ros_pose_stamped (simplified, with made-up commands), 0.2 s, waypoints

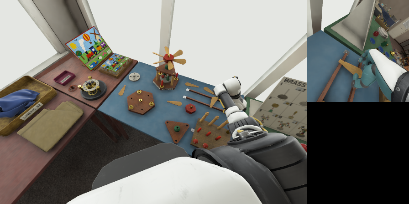R 266 -670 37, 0 0 -100, -73 -68 0, 26, tips 16 18 107, 17 75 108, 6 43 74, -10 40 65, -22 40 58. Base. Camera 58 -29 732, 52 -18 -83, -32 -95 0
pose: {position: {x: 0.2664, y: -0.6704, z: 0.0374}, orientation: {x: 0.917, y: -0.399, z: 0.003, w: 0.001}}
gripper: {position: 0.0260}
thumb: {thumb_x: 0.0163, thumb_y: 0.0183, thumb_z: 0.1068}
index: {index_x: 0.0168, index_y: 0.0754, index_z: 0.1080}
middle: {middle_x: 0.0062, middle_y: 0.0433, middle_z: 0.0739}
ring: {ring_x: -0.0098, ring_y: 0.0403, ring_z: 0.0654}
little: {little_x: -0.0218, little_y: 0.0396, little_z: 0.0582}
base: {forward: 0.0000, left: 0.0000, turn_left: 0.000}

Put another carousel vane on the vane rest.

pose: {position: {x: 0.2666, y: -0.6701, z: 0.0398}, orientation: {x: 0.917, y: -0.399, z: 0.002, w: 0.001}}
gripper: {position: 0.0265}
thumb: {thumb_x: 0.0162, thumb_y: 0.0176, thumb_z: 0.1074}
middle: {middle_x: 0.0062, middle_y: 0.0433, middle_z: 0.0740}
ring: {ring_x: -0.0098, ring_y: 0.0403, ring_z: 0.0659}
little: {little_x: -0.0208, little_y: 0.0397, little_z: 0.0590}
base: {forward: 0.0000, left: -0.0001, turn_left: 0.000}
